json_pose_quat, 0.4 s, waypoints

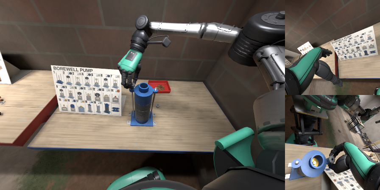R 450 -109 1034, -1 2 -100, -62 78 2, 19, tips 13 31 124, 24 65 125, 6 66 125, -10 43 56, -22 42 51. L 426 247 1210, 0 0 -100, -100 0 0, 96, tips 15 12 123, 21 -106 124, 4 -106 125, -13 -107 122, -28 -104 102. Base. Head -20 40. Camera 128 -29 1309, 64 -26 -72, -34 -94 4
{"right": {"position": [0.450, -0.109, 1.034], "rotation": [0.000, 0.330, -0.944, -0.011], "gripper": 0.019, "thumb": [0.013, 0.031, 0.124], "index": [0.024, 0.065, 0.125], "middle": [0.006, 0.066, 0.125], "ring": [-0.010, 0.043, 0.056], "little": [-0.022, 0.042, 0.051]}, "left": {"position": [0.426, 0.247, 1.210], "rotation": [0.002, -0.707, 0.707, 0.000], "gripper": 0.096, "thumb": [0.015, 0.012, 0.123], "index": [0.021, -0.106, 0.124], "middle": [0.004, -0.106, 0.125], "ring": [-0.013, -0.107, 0.122], "little": [-0.028, -0.104, 0.102]}, "base": [0.000, 0.000, 0.000], "head": [-0.349, 0.699]}

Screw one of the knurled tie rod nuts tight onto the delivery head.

{"right": {"position": [0.447, -0.108, 1.035], "rotation": [-0.007, -0.129, -0.992, -0.007], "gripper": 0.005, "thumb": [0.016, 0.055, 0.115], "index": [0.022, 0.053, 0.121], "middle": [0.006, 0.053, 0.119], "little": [-0.021, 0.041, 0.051]}, "left": {"position": [0.425, 0.247, 1.211], "rotation": [0.000, -0.707, 0.707, 0.000]}, "head": [-0.345, 0.696]}
